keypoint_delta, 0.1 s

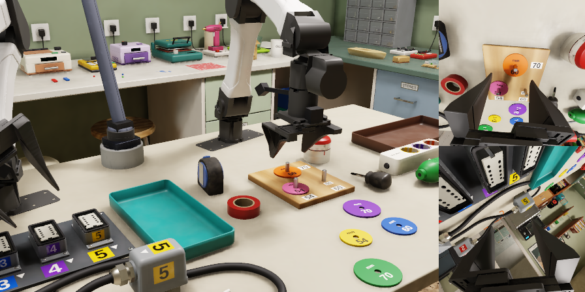R -273 312 624, 76 54 -37, 62 -43 65, 75. L 144 350 945, 0 100 0, 91 0 41, 75. Camera 422, 0 34 94, 100 0 0

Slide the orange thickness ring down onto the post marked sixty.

L498514513500499501501499499
